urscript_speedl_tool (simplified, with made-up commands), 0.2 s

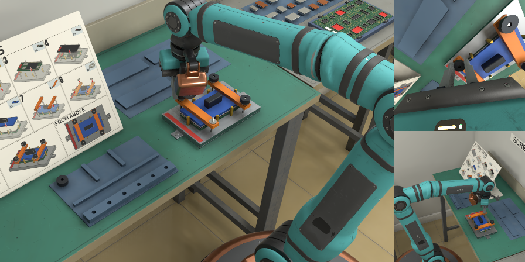R 22 921 1122, -1 100 0, 98 1 21, 23. Camera 984, 4 68 73, 100 -6 0

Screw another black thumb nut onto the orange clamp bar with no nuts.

speedl(in_tool([0.000, 0.000, 0.000, 0.00, 0.01, 1.83]), a=5)
rq_move(212)
